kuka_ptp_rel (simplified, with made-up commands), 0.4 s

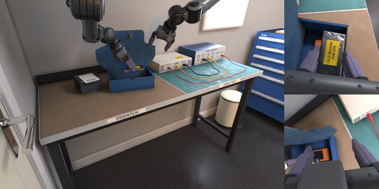R joints 36 37 -111 110 31 -62 91, 325 -76 208, 57 16 -81, -11 -96 -27, 94. L joints -7 10 -7 79 -70 -41 151, 289 85 125, -6 -59 -81, -99 15 -4, 55. Torso joints 748. Base. Camera -559 354 434, 82 -31 -48, -36 -93 -1

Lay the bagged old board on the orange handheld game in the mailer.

R: PTP_REL {A1 0.00, A2 0.00, A3 0.07, A4 -0.02, A5 -0.09, A6 0.01, A7 0.03}
L: PTP_REL {A1 3.64, A2 -0.32, A3 0.25, A4 -4.11, A5 -0.12, A6 -0.80, A7 1.62}
L: GRIP(51.3)
